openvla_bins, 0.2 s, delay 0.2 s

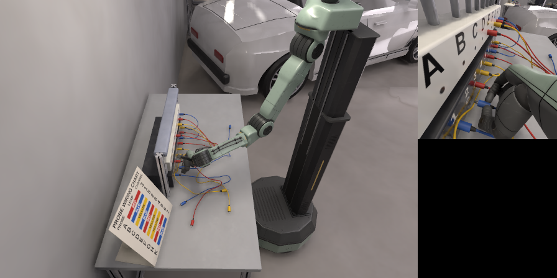R -139 159 1459, -45 68 58, 8 -62 78, 0, tips 22 41 129, 25 67 132, 8 54 75, -14 52 67. Base. Camera 1977, -1 -73 -68

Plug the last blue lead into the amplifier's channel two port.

128 128 128 128 128 128 1 128 125 130 127 131 131 128 128 128 128 128 128 128 128 128
